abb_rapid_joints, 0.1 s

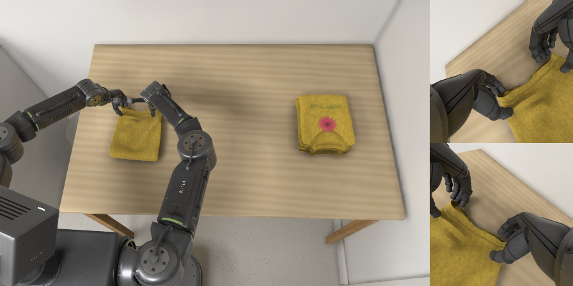R joints 78 15 -98 55 76 -50 47, 649 -50 834, -24 16 -96, 97 7 -23, 37, tips 13 14 105, 18 64 105, 3 64 106, -10 64 102, -23 66 92. L joints 78 18 -99 58 77 -49 47, 646 69 833, -25 -17 -95, -97 6 24, 36, tips 13 -15 105, 18 -63 105, 3 -64 105, -10 -64 102, -23 -65 92. Torso joints 720. Base. Camera 28 -361 1952, 40 6 -91, 6 -100 -4
T_ROB_R: MoveAbsJ [77.5,14.8,-98.5,55.1,76.4,-49.8,47.1], vmax, fine, tool0;
T_ROB_R: g_MoveTo 37.0;
T_ROB_R: Set_thumb [12.5,14.5,104.6];
T_ROB_R: Set_index [17.8,64.3,105.1];
T_ROB_R: Set_middle [3.0,64.0,105.5];
T_ROB_R: Set_ring [-10.5,64.0,101.9];
T_ROB_R: Set_little [-23.3,65.5,91.6];
T_ROB_L: MoveAbsJ [77.9,17.9,-99.3,57.6,77.2,-49.2,47.0], vmax, fine, tool0;
T_ROB_L: g_MoveTo 36.3;
T_ROB_L: Set_thumb [12.6,-14.7,104.8];
T_ROB_L: Set_index [17.7,-63.5,105.3];
T_ROB_L: Set_middle [3.0,-63.8,105.5];
T_ROB_L: Set_ring [-10.5,-64.1,102.0];
T_ROB_L: Set_little [-23.3,-65.5,91.8];
Set_torso [719.7];
Set_base [0.0,0.0,0.0];

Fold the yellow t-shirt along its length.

T_ROB_R: MoveAbsJ [78.1,15.8,-99.6,57.6,72.8,-48.6,50.3], vmax, fine, tool0;
T_ROB_R: g_MoveTo 36.7;
T_ROB_R: Set_thumb [12.7,14.3,104.5];
T_ROB_R: Set_index [17.7,64.2,105.2];
T_ROB_R: Set_middle [3.0,63.6,105.6];
T_ROB_R: Set_ring [-10.4,64.1,101.9];
T_ROB_R: Set_little [-23.2,65.6,91.5];
T_ROB_L: MoveAbsJ [78.6,18.7,-100.7,60.1,73.3,-47.9,50.7], vmax, fine, tool0;
T_ROB_L: Set_thumb [12.6,-14.6,104.9];
T_ROB_L: Set_index [17.7,-63.7,105.4];
T_ROB_L: Set_middle [3.0,-63.4,105.4];
T_ROB_L: Set_ring [-10.4,-64.3,102.0];
T_ROB_L: Set_little [-23.4,-65.6,91.8];
Set_base [0.1,0.0,0.0];
